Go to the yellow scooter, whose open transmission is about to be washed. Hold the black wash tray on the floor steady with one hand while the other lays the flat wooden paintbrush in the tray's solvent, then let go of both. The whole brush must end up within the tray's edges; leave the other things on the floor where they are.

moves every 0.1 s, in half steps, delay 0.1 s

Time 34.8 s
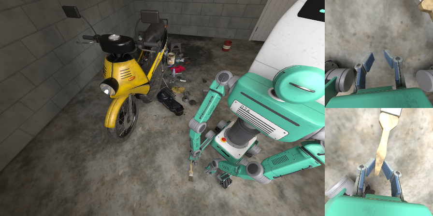C552 R560841338493597476401497515018e556706369 L594841314478597486421491560029e637716290

B501500499
B505500498
B511500496
B518500493
B525501490
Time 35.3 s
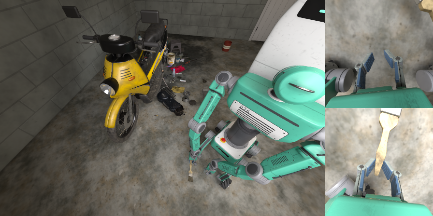C552 R558841337493597476401497516018e554706368 L592841314478596486421491561029e635716289

B532501488
B538501485
B544500483
B550500480
B555500479
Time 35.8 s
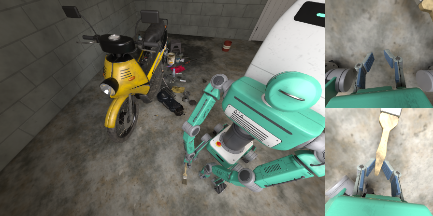C552 R544841331492597476402497521018e541706362 L577841306477596487424491564029e618716279

B559500477
B563500475
B568500473
B571500472
B574500471
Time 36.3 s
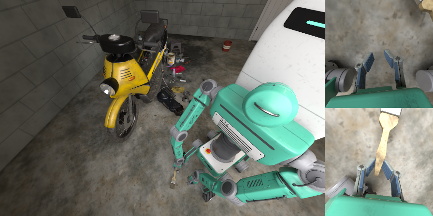C552 R513841320490597477405497530018e511706350 L544841292476597489430491571029e578716260

B575500470
B577500470
B577500470
B577500470
B577500469
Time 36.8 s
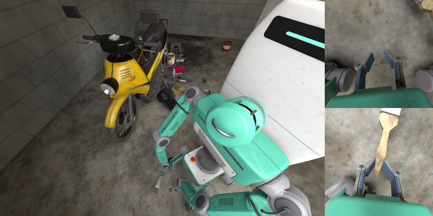C552 R482841312488597478408497539018e485705343 L509841281475597491438491578029e545716247

B576499470
B575499471
B572500472
B569500472
B565500474
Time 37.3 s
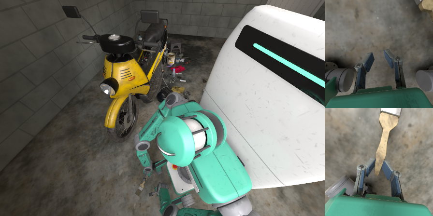C552 R443841307485597480413497549018e447705337 L467841272475597494447491584029e494716234

B561500476
B557501478
B552501479
B546500481
B540500484
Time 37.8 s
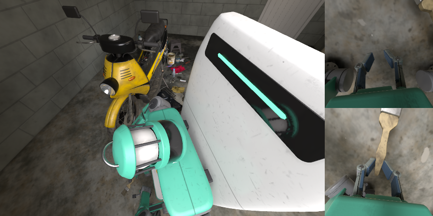C552 R417841305484597481417497556018e426705335 L439841270474597496453491588029e467716230

B535500487
B528501489
B521500491
B514500494
B508500497
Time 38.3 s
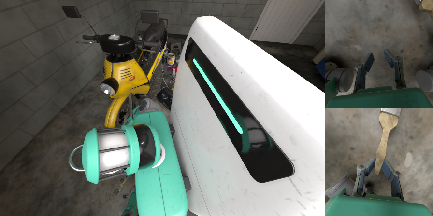C552 R402841306483597482420497560018e412705335 L421841269474597497458491590029e448716228

B505500498
B507501496
B515501493
B523501488
B531500484
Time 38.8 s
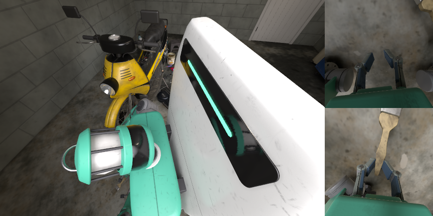C552 R396841306482597482421497561018e406706335 L415841269474596498459491591029e439716227

B538500480
B546501476
B552501473
B558501470
B563500468
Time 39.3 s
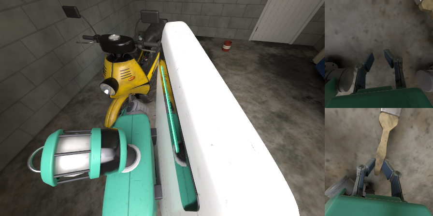C552 R376841310481597483426497567018e387706338 L392841271474597500467491594029e410716228

B567500465
B570500463
B573501461
B575501461
B576500460
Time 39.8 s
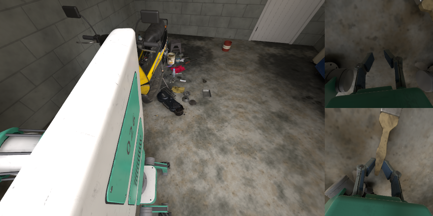C552 R348841318479597486434497575018e364706344 L359841278474596503478491597029e376716232

B576500460
B576500461
B575500461
B572500462
B568500464
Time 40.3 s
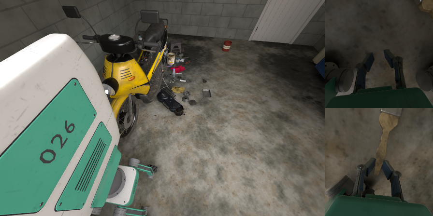C552 R312841333477597489447497585018e330705358 L317841292475597507493491599029e322716245

B564501467
B559501469
B554501472
B548500475
B541500479
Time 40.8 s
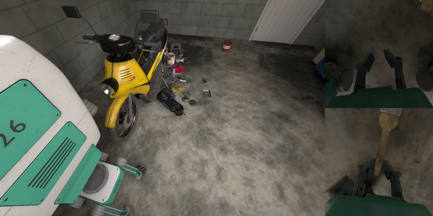C552 R290841347476597491456497590018e312705368 L290841305476597510504491600029e294716256

B534501482
B526501486
B518501490
B510500495
B505500497
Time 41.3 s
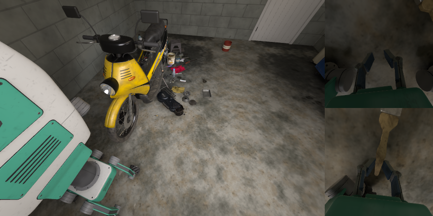C552 R277841355476597493461497592018e301705375 L275841314476597511510491599029e277716265

B506500495
B513500489
B522501482
B530501475
B538500469
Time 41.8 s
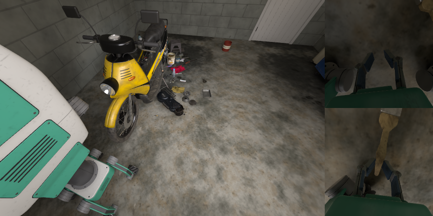C552 R274841360475597494464497593018e298706379 L270841318477596512513491599029e270716269

B545500463
B551500458
B557500453
B562499448
B567499444
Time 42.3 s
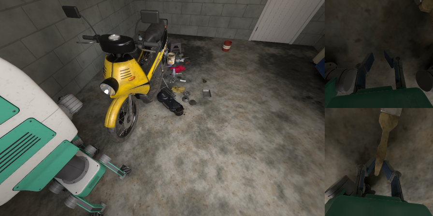C552 R261840377475597497477497597018e288706393 L252841337478596515526491596029e246716288

B570498442
B573498440
B575498438
B576499437
B576499437
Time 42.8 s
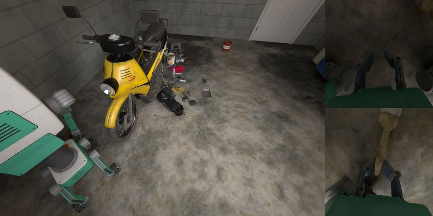C552 R247841408475597502498497600018e277705418 L230841370482597519545491589029e213716324

B575498437
B573498439
B571498441
B567499444
B563499447
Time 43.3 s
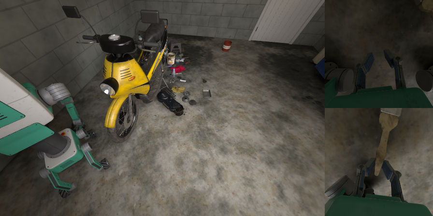C552 R240841443476597508520497598018e270705446 L214841409487597522564491577029e188716368

B558500452
B553500457
B546500461
B539500467
B532500473
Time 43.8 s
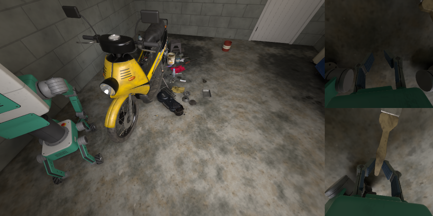C552 R239841470478597512536497593018e270705467 L209841441491597524576491565029e176716405

B525500480
B516500486
B508500493
hold
hold
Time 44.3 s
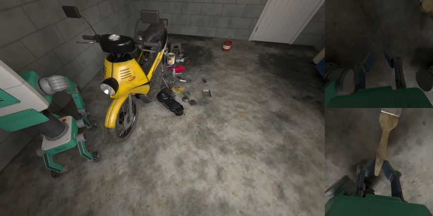C552 R240841480478597513542497591018e271705476 L208841454492597525580491560029e173716420

hold
hold
B503500498
B508501494
B516502489
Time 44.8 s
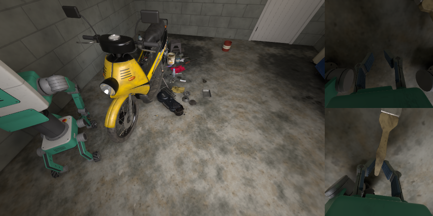C552 R240841481478597513542497590018e271706476 L208841454492596525580491559029e173716420

B524502484
B532503479
B540503474
B546504469
B553504465
